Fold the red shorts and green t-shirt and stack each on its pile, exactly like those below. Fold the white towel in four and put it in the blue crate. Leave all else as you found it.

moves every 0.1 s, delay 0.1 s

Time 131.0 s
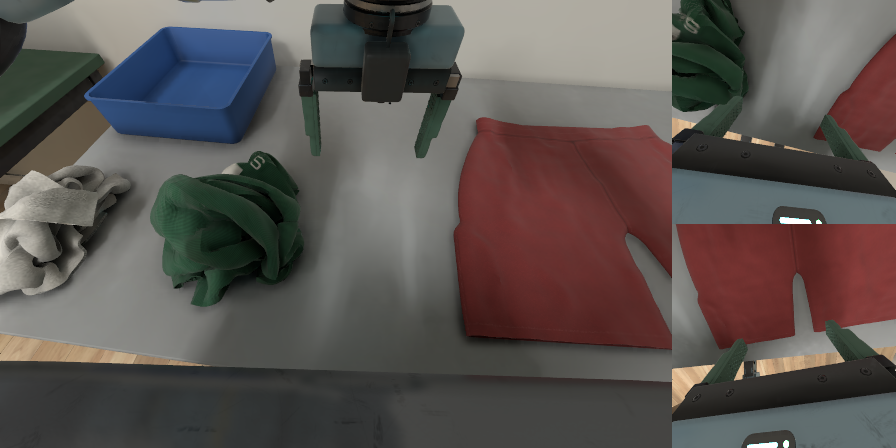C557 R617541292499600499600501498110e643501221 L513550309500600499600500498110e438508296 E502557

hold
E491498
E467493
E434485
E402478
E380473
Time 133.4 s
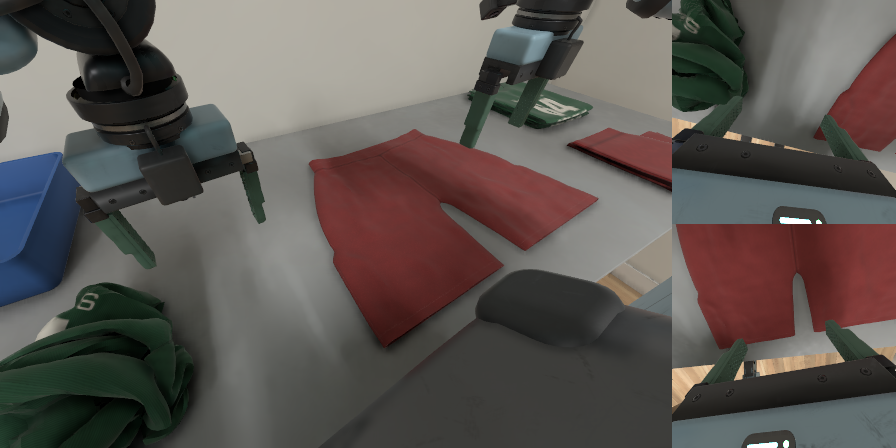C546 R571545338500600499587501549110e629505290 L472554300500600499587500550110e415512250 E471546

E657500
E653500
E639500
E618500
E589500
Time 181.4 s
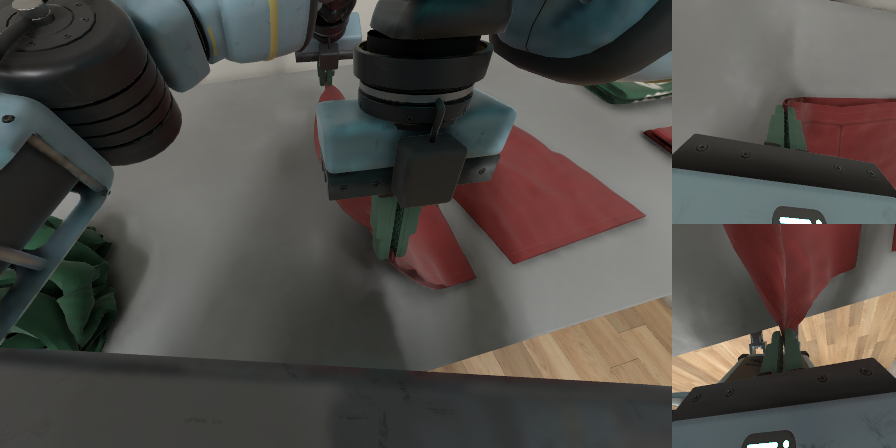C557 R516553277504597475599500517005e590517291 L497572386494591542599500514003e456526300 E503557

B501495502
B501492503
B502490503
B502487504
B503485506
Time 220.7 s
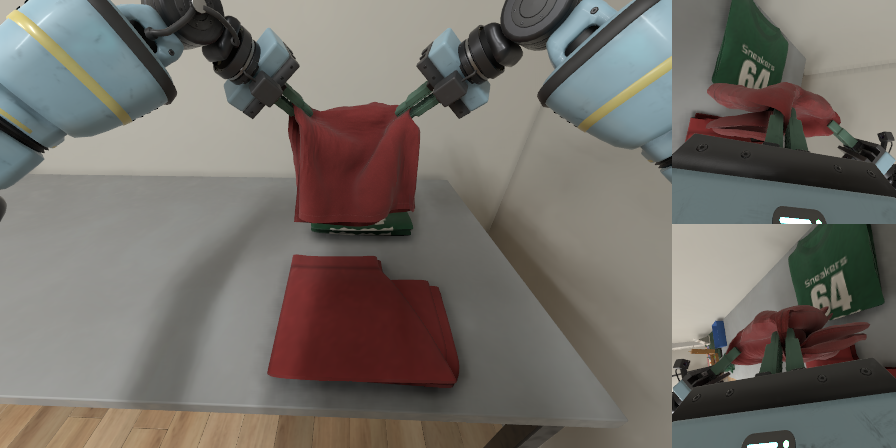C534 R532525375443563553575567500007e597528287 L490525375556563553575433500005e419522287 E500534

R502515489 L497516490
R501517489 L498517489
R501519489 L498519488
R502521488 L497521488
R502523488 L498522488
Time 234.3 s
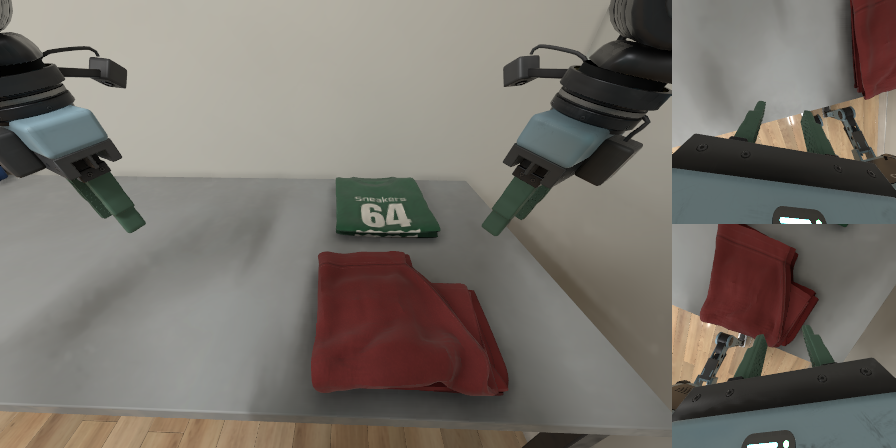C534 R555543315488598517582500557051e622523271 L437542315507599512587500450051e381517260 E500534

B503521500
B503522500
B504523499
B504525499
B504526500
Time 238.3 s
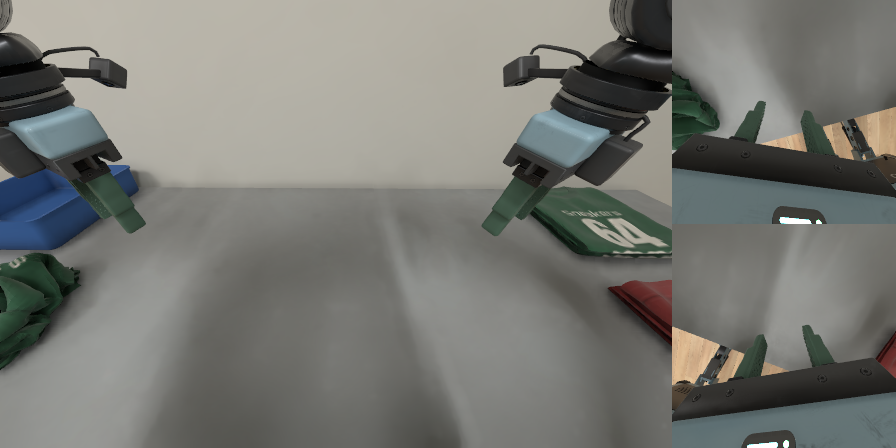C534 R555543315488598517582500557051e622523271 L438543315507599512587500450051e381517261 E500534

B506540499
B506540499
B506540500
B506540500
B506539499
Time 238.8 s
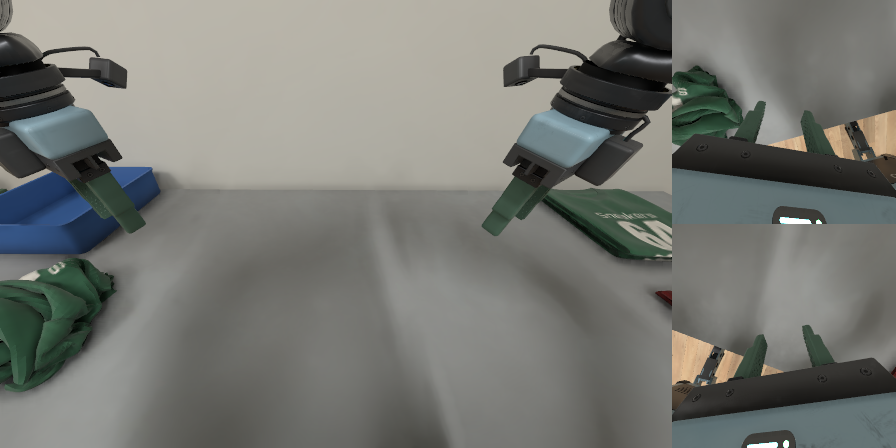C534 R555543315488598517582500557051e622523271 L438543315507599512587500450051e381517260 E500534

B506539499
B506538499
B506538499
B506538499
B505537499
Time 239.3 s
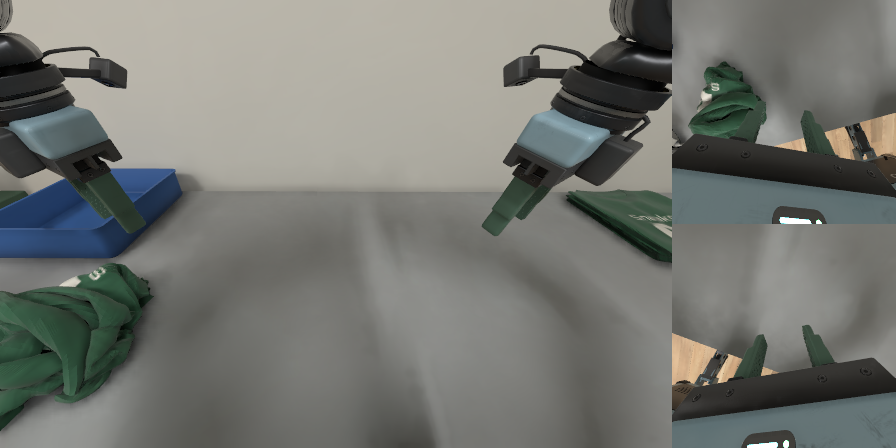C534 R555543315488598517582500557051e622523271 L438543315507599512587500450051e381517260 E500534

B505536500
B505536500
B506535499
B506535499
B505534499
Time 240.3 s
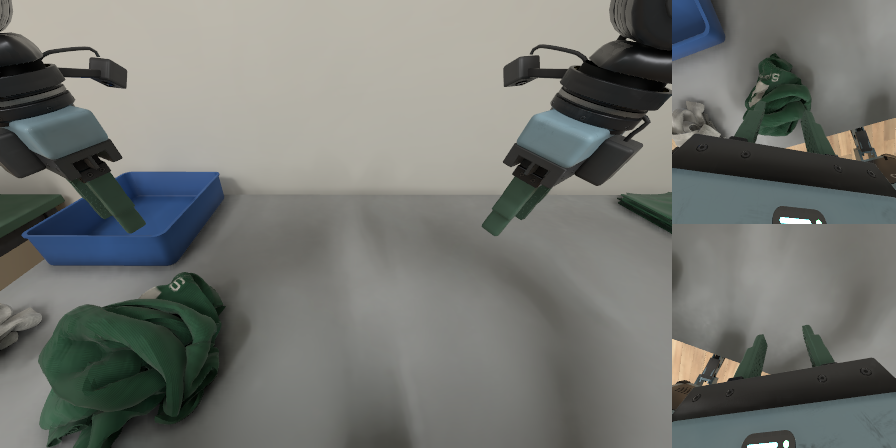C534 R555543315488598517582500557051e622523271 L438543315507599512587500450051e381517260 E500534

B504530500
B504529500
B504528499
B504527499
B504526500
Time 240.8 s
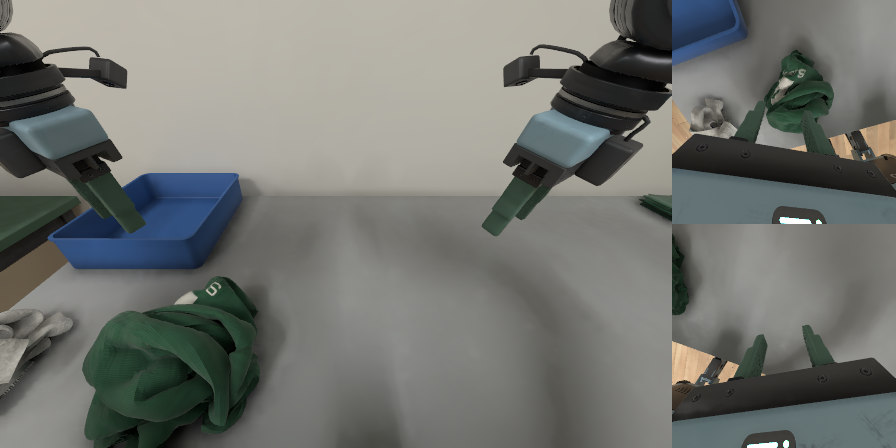C534 R555543315488598517582500557051e622523271 L438543315507599512587500450051e381517261 E500534

B504525500
B504524499
B504524499
B503523500
B503521500
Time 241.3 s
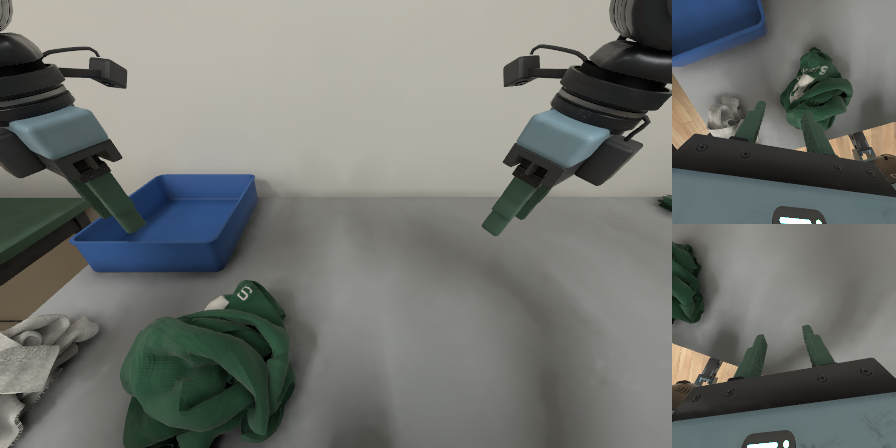C534 R555543315488598517582500557051e622523271 L438543315507599512587500450051e381517260 E500534

B503520500
B503519499
B503518499
B503518500
B503517500
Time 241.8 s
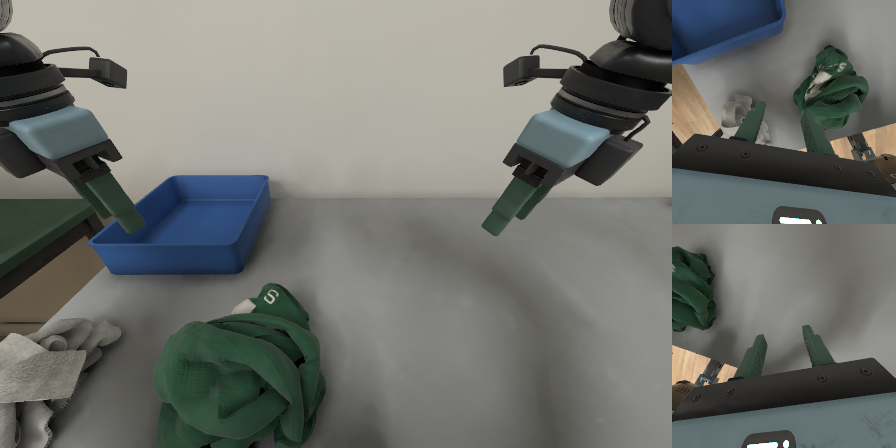C534 R555543315488598517582500557051e622523271 L438543315507599512587500450051e381517260 E500534

B502515500
B502514500
B502513500
B502511499
B501510499
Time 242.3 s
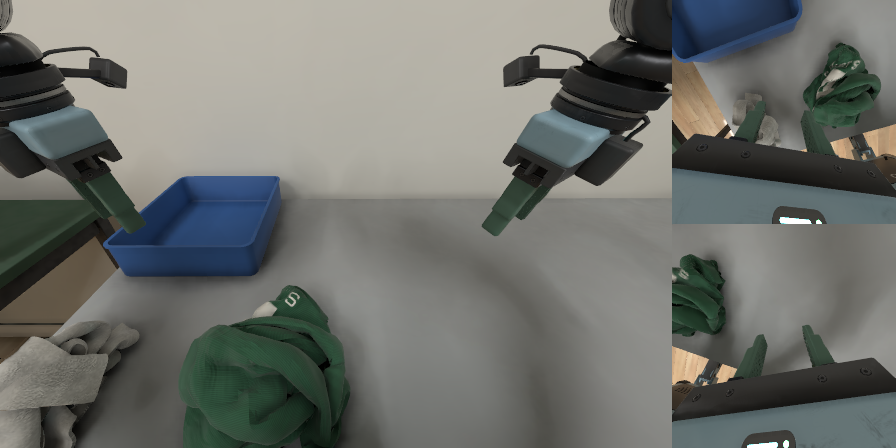C534 R555543315488598517582500557051e621523271 L438543315507599512587500450051e380517261 E500534

B501509500
B501508500
B501507500
B501506500
B501505500
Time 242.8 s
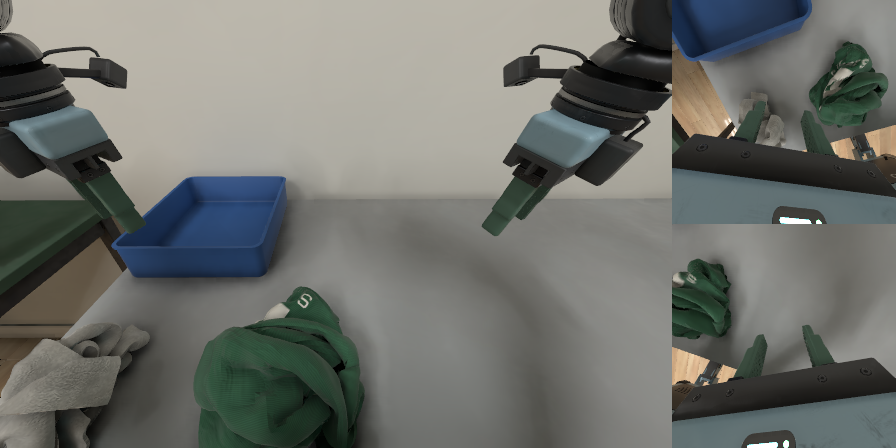C534 R555543315488598517582500557051e622523271 L438543315507599512587500450051e381517260 E500534

B501504500
hold
hold
hold
E502504
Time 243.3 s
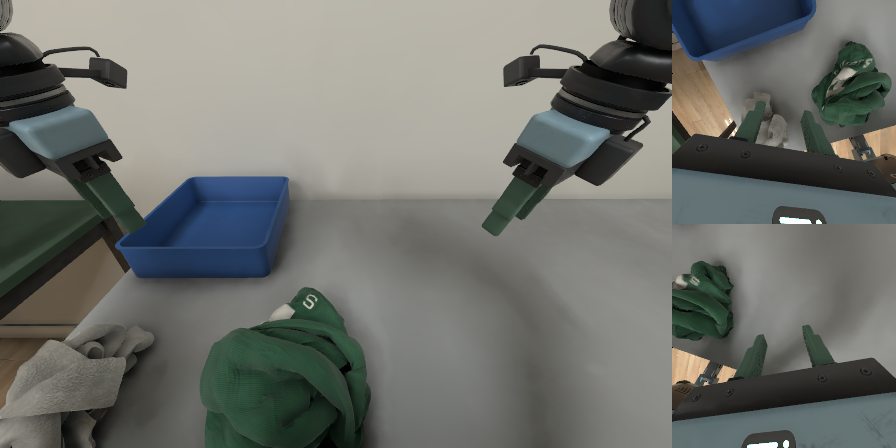C534 R555543315488598517582500557051e622523271 L438543315507599512587500450051e381517260 E500534

E509524
E520552
E528576
E530581
E524564
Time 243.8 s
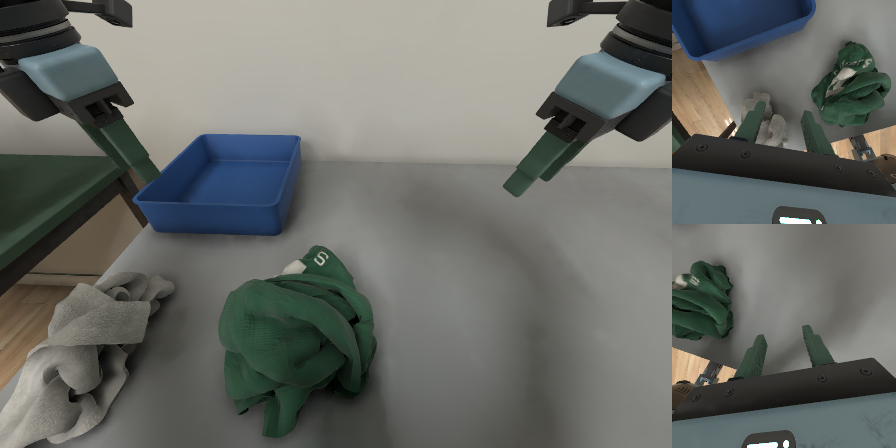C544 R561539314489598518585500552051e624519265 L444539321508599511583500445051e383513271 E504544

hold
hold
hold
hold
hold
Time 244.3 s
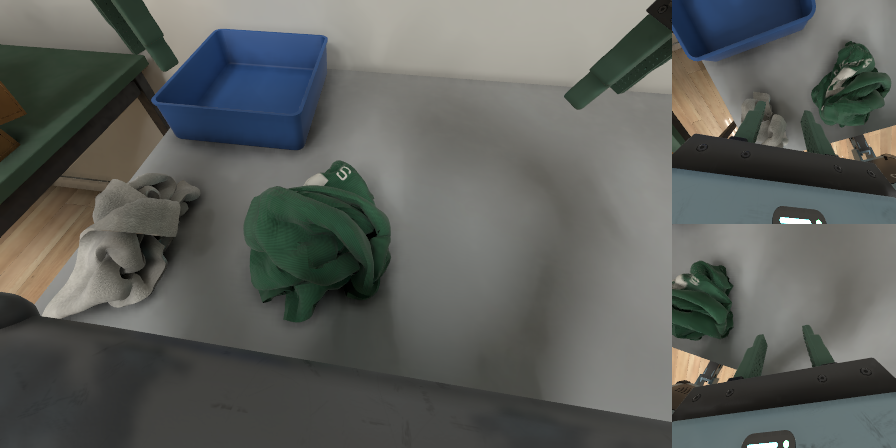C557 R568534312491598519590500545051e627515259 L452534330509599511578500438051e387509284 E509557

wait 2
L505506493499499501500
L510512485498497501497
L513517479497497502500
L515520476496496502500
L518522473496495502500
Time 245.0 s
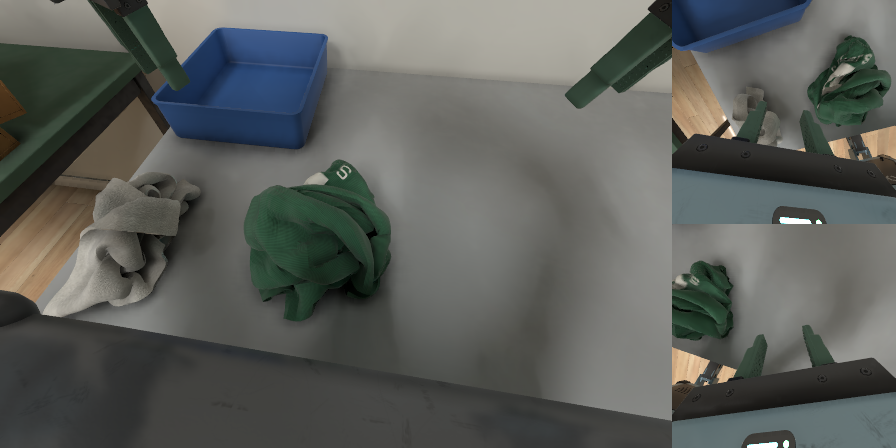C557 R568534312491598519590500545051e627515259 L455539324506599508580500440048e388510285 E509557

L520523471496495502500
L521525469496495503500e509499507
L521525468495495503500e511498508
L521524468495495502500e513501510
L520524470495495502497e516501511
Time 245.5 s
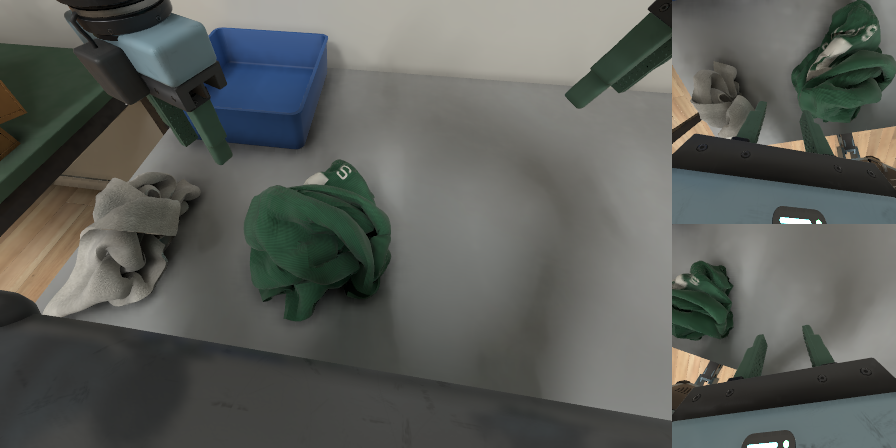C557 R568534312491598519590500545051e627515259 L466552308501600501586500449048e392510289 E509557

L518523472496495502500
L517520475496496502500
L514517479497497502500
L511513483498497501500
L506508490
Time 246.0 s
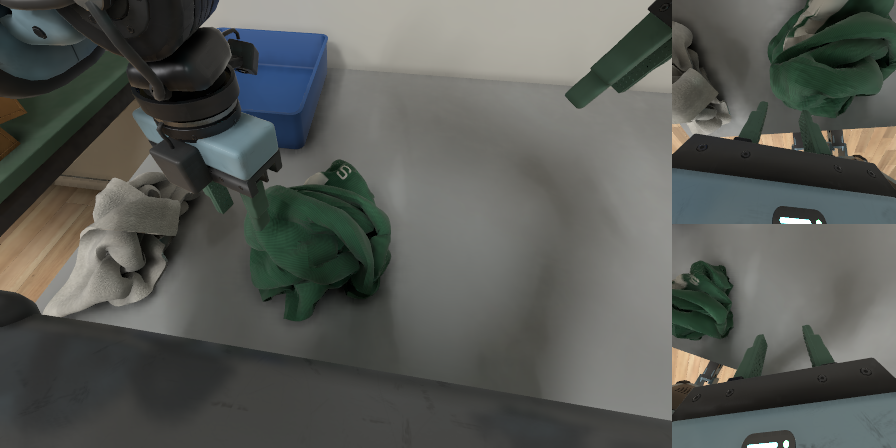C557 R568534312491598519590500545051e627515259 L477564292496600493590501457045e402511296 E509557

L502503497499500500500
L500500500
hold
hold
hold
L504500495499497500503
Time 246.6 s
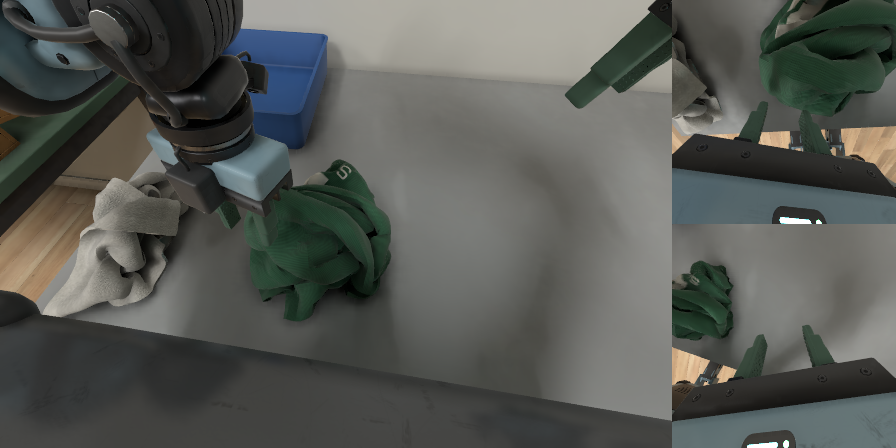C557 R568534312491598519590500545051e627515259 L478566290496600492590500457045e403511296 E509557

L508501489499495500505
L511502485498493500500e511494503
L512504484497492501503
L512506484497491501500
L512508484497491500503
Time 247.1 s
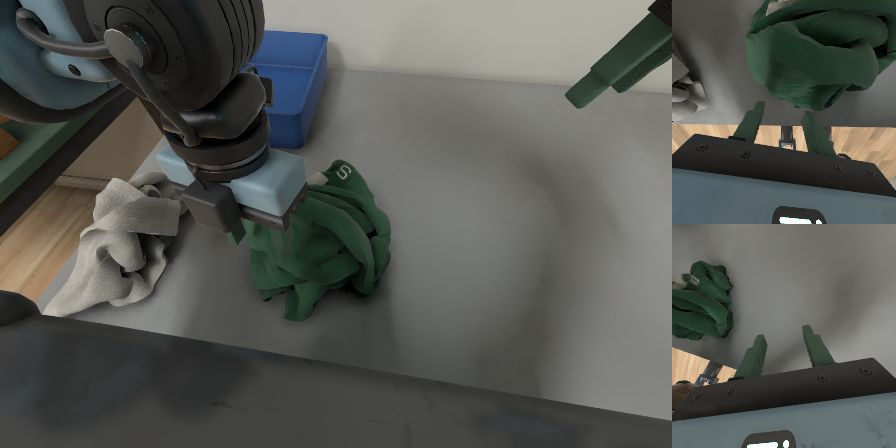C557 R568534312491598519590500545051e627515259 L482567285496599489594500467053e408509298 E509557

L511510485497490500500
L510512486497490500500
L509515487498492500500
L508519489498494500500e510505505
L507525492499496500500e510509506
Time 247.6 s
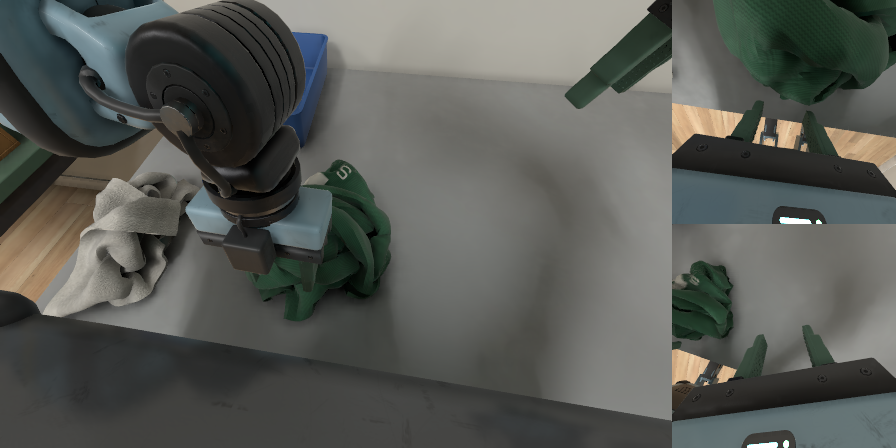C557 R568534312491598519590500545051e627515259 L488573277498599484599500484056e414511301 E509557

L505530494500499500503e510514507
L502530497e507515506
L501526499e506513504
L500522500
L500518500
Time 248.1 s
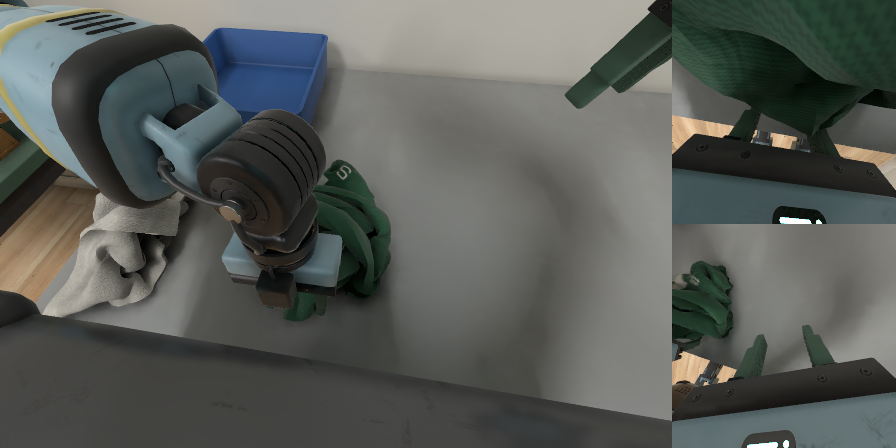C557 R568534312491598519590500545051e627515259 L490587274498598483599500487059e419517304 E509557

L500512500
L500507500
hold
hold
hold
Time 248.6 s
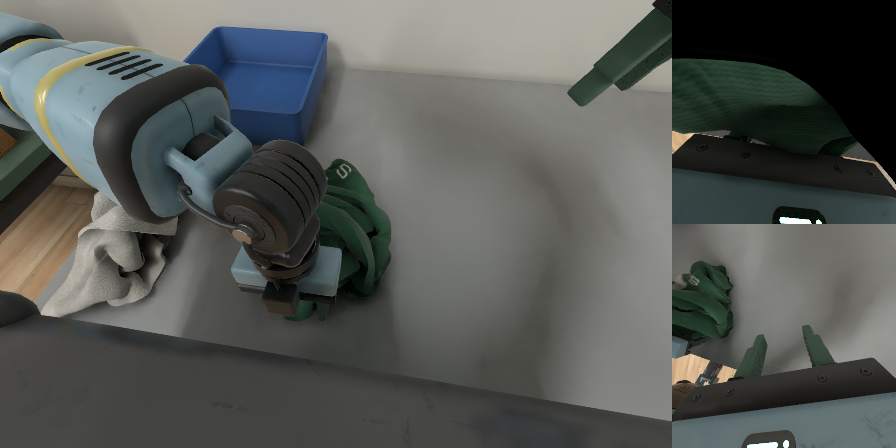C557 R568534312491598519590500545051e627514259 L490593274498599483599500487059e420521305 E509557

L500500500500500500491
hold
hold
hold
L500500500500500500490
L500500500500500500490
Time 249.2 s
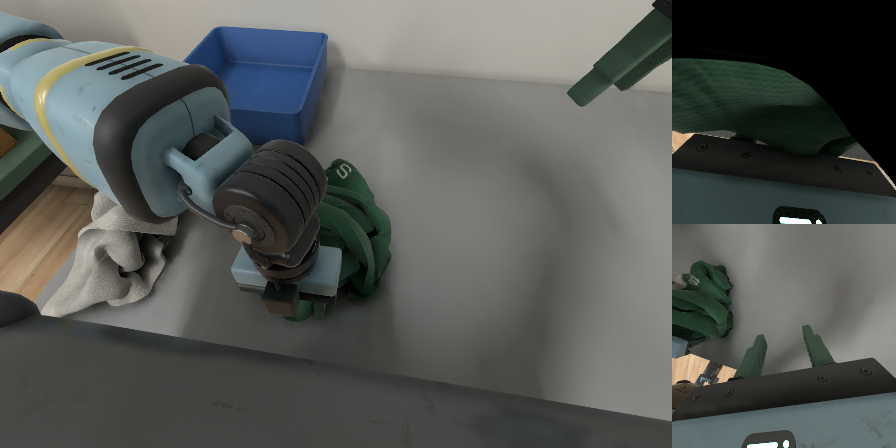C557 R568534312491598519590500545051e627514259 L490593274498599483599500487050e420521305 E509557

hold
hold
L500500500500500500494
hold
hold
hold
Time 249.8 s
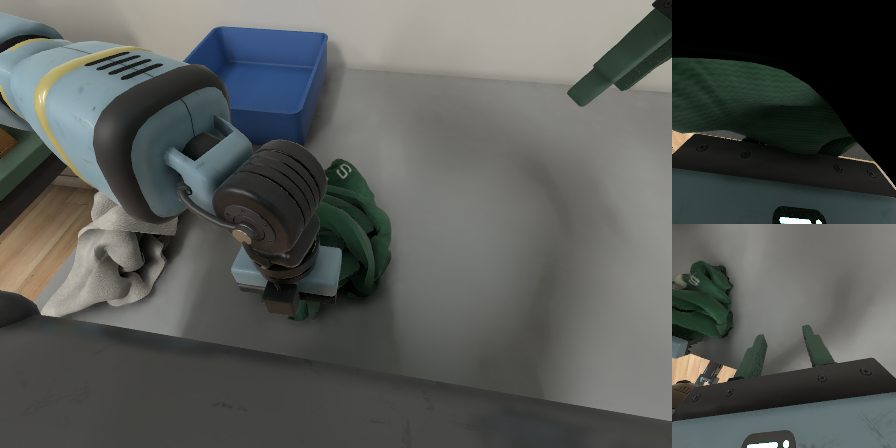C557 R568534312491598519590500545051e627514259 L490593274498599483599500487034e420521305 E509557

L500500500500500500490
L500500500500500500490
hold
hold
L500500500500500500493
hold
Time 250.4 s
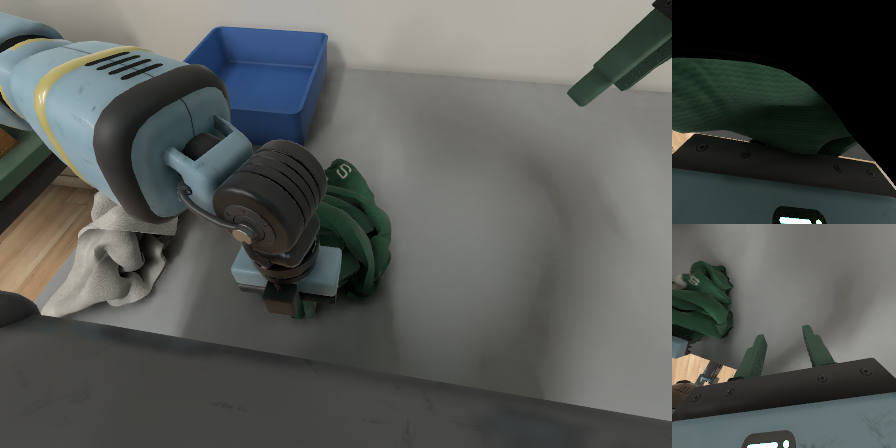C557 R568534312491598519590500545051e627514259 L490593274498599483599500487024e420521305 E509557

hold
hold
L500500500500500500492
L500500500500500500492
L500500500500500500495
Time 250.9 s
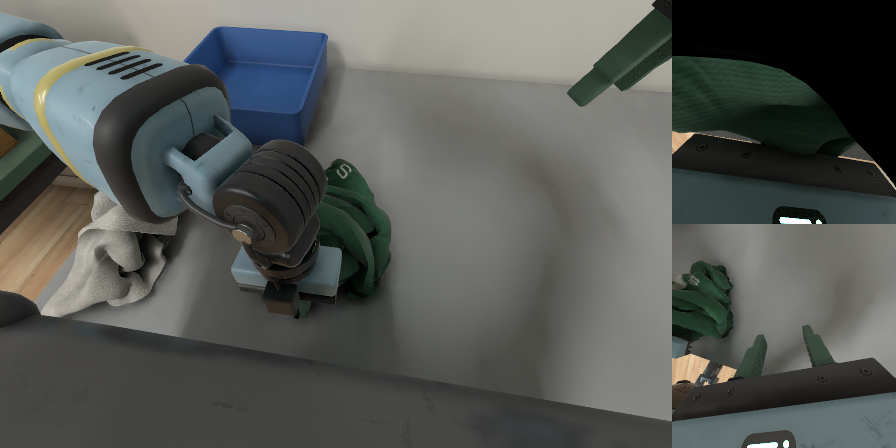C557 R568534312491598519590500545051e627514259 L490593274498599483599500487008e420521305 E509557

hold
hold
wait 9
Le500505501
Le496519502
Le496528502
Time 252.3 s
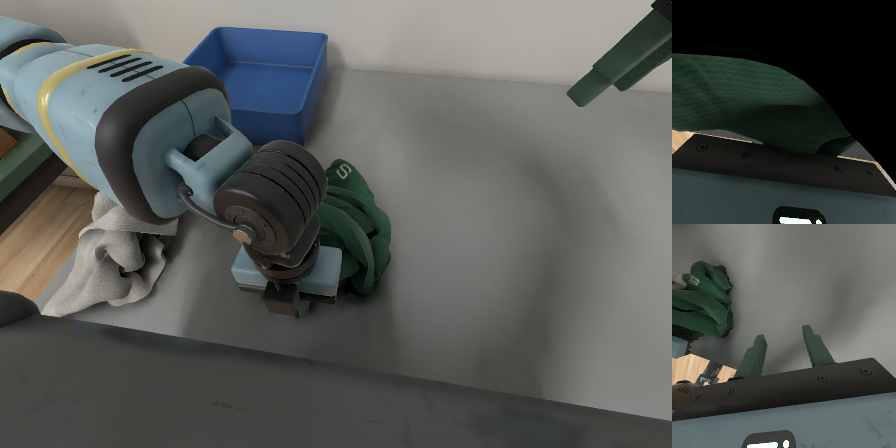C557 R568534312491598519590500545051e627515259 L490593274498599483599500487005e420522305 E509557

Le497528501
Le498528500
Le497528500
L500500501e499529499
L500495503e499517499
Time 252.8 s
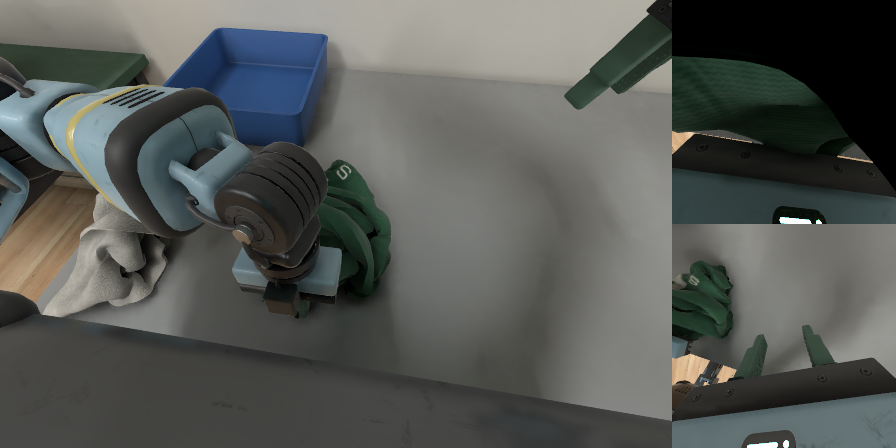C557 R568534312491598519590500545051e627515259 L490593274498599483599500487005e418541305 E509557

L501486506e500501500
L501480508501499500500
L501478509
L501476510501500500500
L502474511
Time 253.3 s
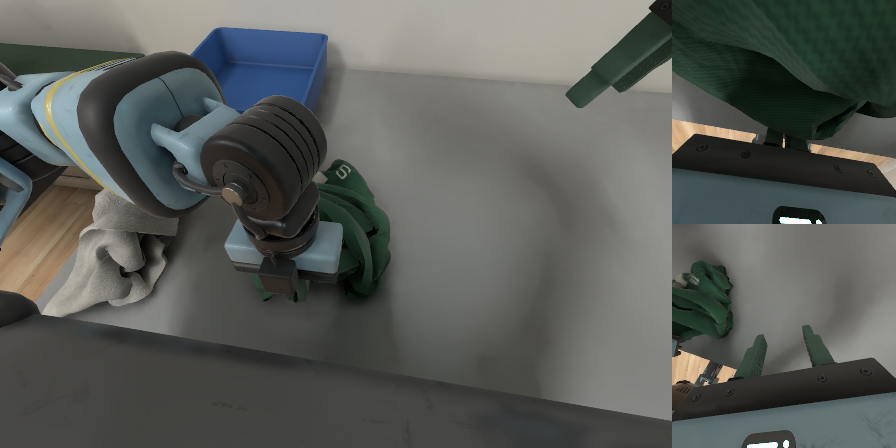C557 R568534312491598519590500545051e627515259 L491584278498599484599500488005e417538305 E509557

L502473511501500500500
L502472512502500500500
L502471513502500500500
L502471514503500500500e501480499
L502471515505500499500e502479498
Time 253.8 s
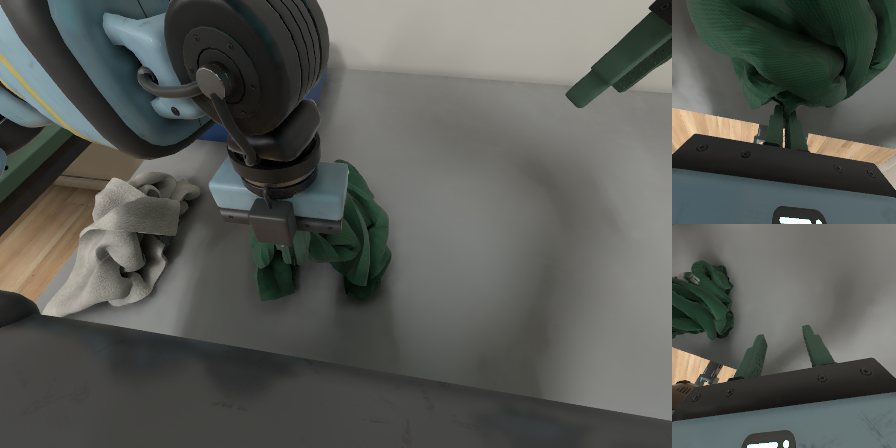C557 R568534312491598519590500545051e627515259 L492569285499599487599500487005e418530305 E509557

L503470516506500499500e502478498
L503470517507500499500e500474496
L504469518507500499500e500467493
L504469519507500499500e501471493
L504468519508500499500e502469491
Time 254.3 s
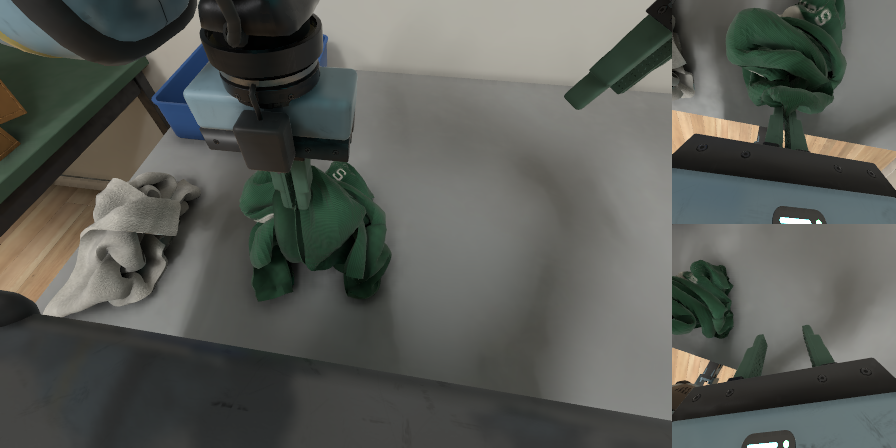C557 R568534312491598519590500545051e627515259 L493552294500600499599500487005e419516303 E509557

L505468519508500499500e502469490
L505468519508500499500e505476492
L505467520508500499500e507482494
L506467520508500499500e507483494
L506467520508500499500
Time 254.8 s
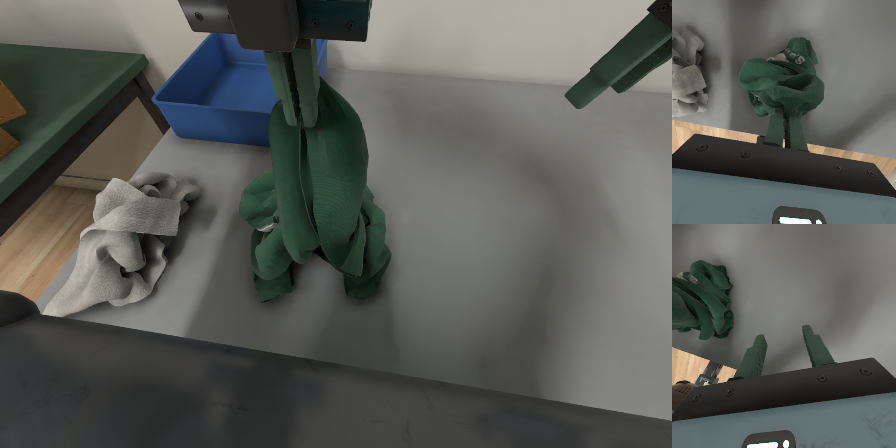C557 R568534312491598519590500545051e627515259 L496534305502599513599500487005e421502299 E509557

L505467519508500499500
L505467520509500499500e511495500
L506466520511500498500e515502504
L506467520512501498500e512499501
L506467520513501498500
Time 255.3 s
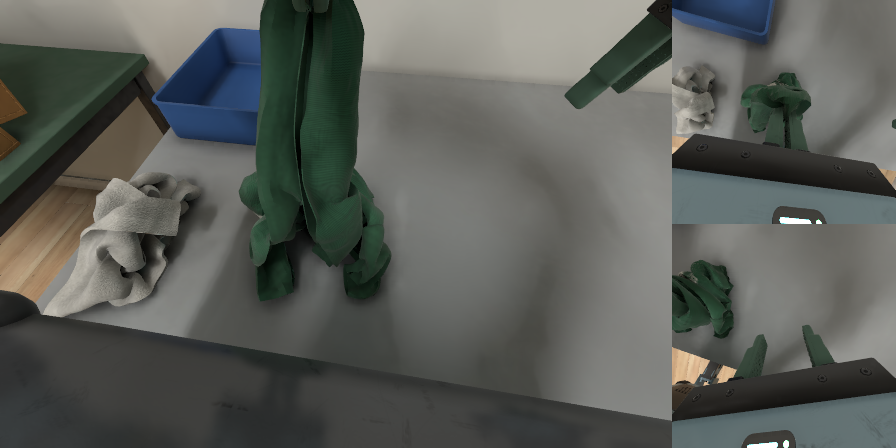C557 R568534312491598519590500545051e627515259 L499513317505594533599500486005e428496298 E509557

L506467520514501497500e507490496
L506467520514502497500e506491496
L506468521513502498500
L506468520513502498500
L506467518514501497500
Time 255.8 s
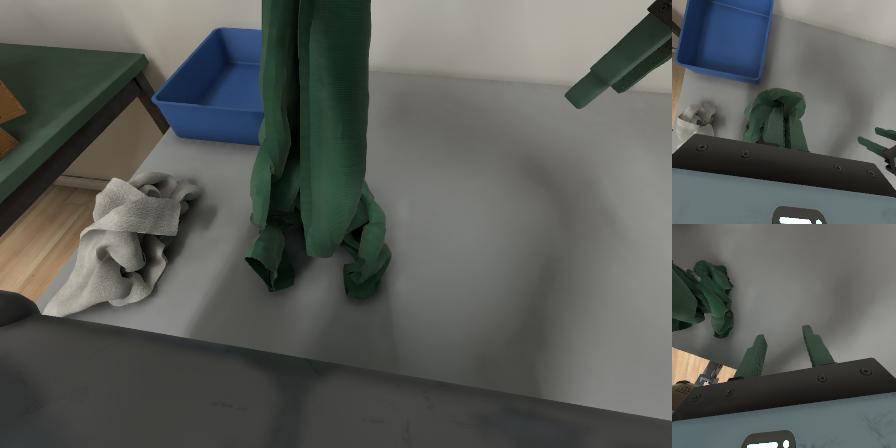C557 R568534312491598519590500545051e627515259 L502497328509585552599499483005e431491296 E509557

L506467517514501497500
L506468517514502497500
L506468516513502498500
L505468514513502498500
L505468512513501497500
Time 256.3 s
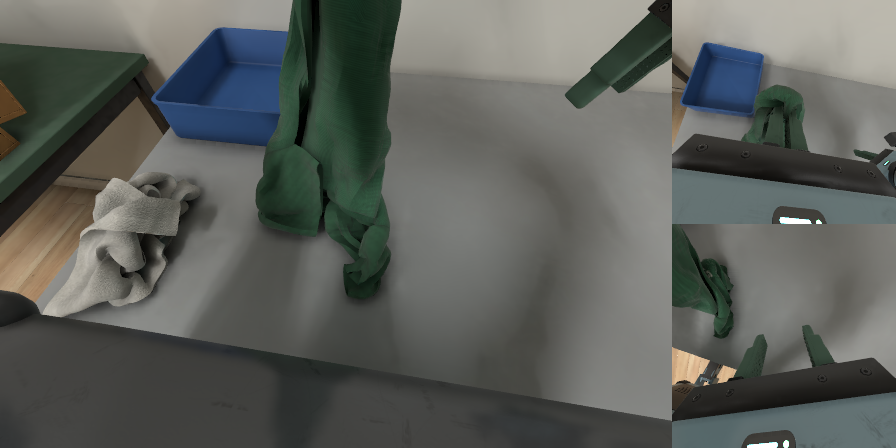C557 R568534312491598519590500545051e627515259 L505479337515568572598500480005e434485292 E509557

L504467510513501497500
L504467508512502497500
L504467508511502497500
L504468507511502497500e507498499
L504469506511502497500e508501501
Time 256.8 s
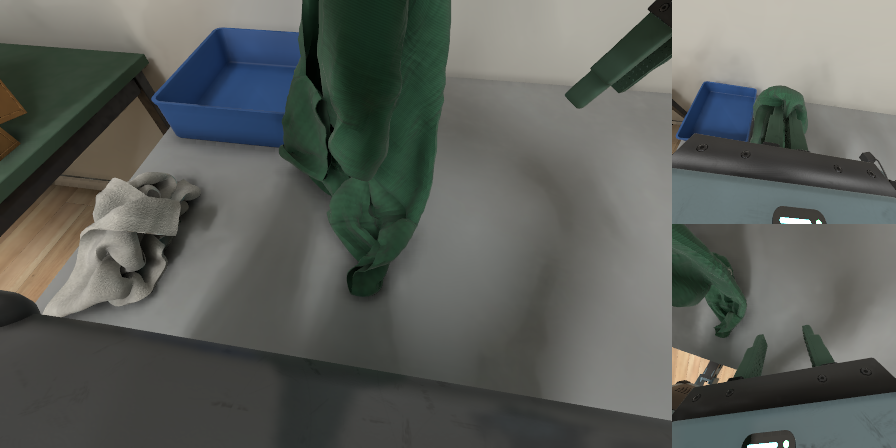C557 R568534312491598519590500545051e627515259 L508461342520550584597499477005e435481288 E509557

L504470507511502497500e509502502
L504470506511501497500e509501501
L503471505510501497500e508500500
L503472504509502497500e508500500
L502473504509502498500e507499499
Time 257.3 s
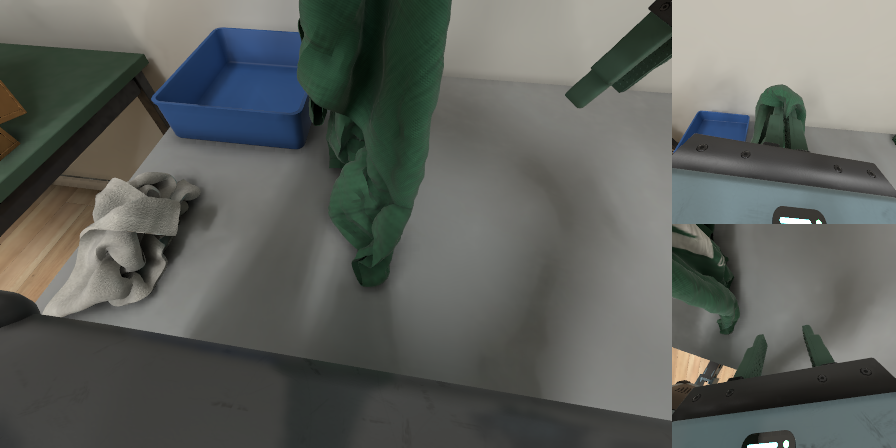C557 R568534312491598519590500545051e627515259 L510445345525532591597499474005e440481288 E509557

L502474503509501498500e505497497
L502475502509501497500
L502476501508501497500
L502478501507501498500
L502479501506501499500
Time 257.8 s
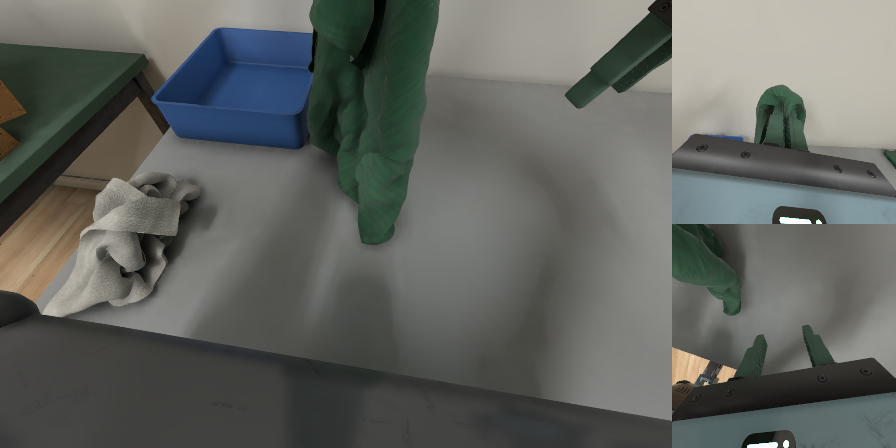C557 R568534312491598519590500545051e627515259 L511431347528516595596499472005e444479287 E509557

L502481501506501499500
L501487500505501499500
L500494500
hold
hold
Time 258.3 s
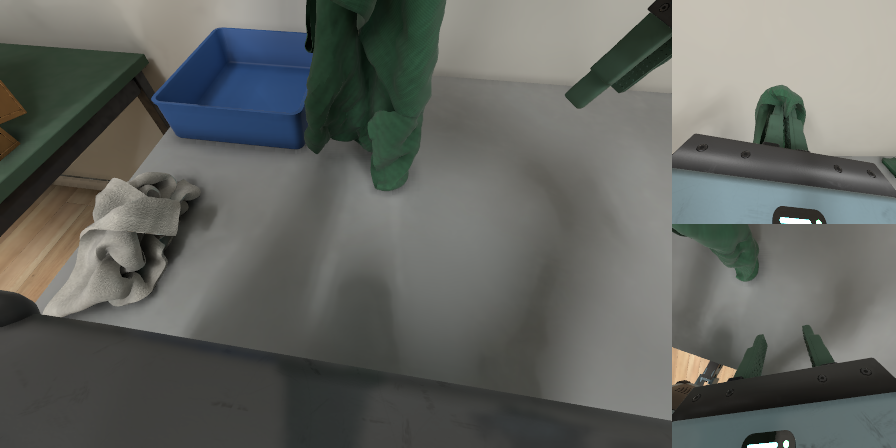C557 R568534312491598519590500545051e627515259 L511424347529509595596500470005e445477285 E509557

hold
hold
E499488
E495462
E490429
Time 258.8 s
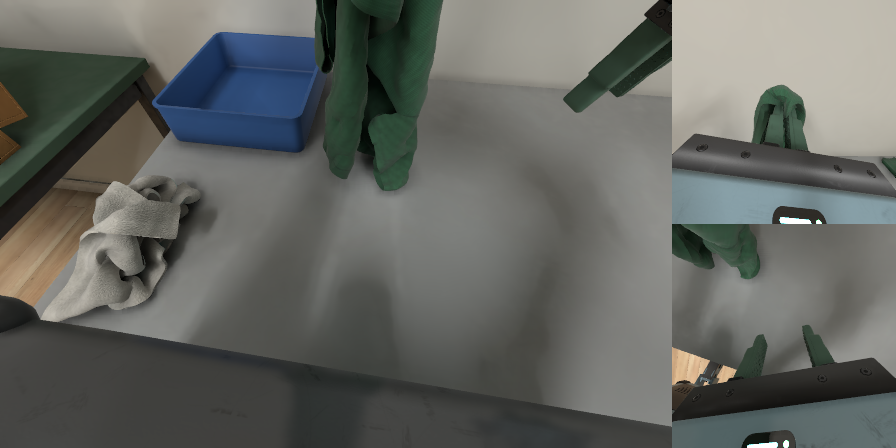C556 R568535312491598519589500545051e627515258 L511425347529509595596500471005e445477284 E508556

E486399
E484382
E485383
E487401
E492434
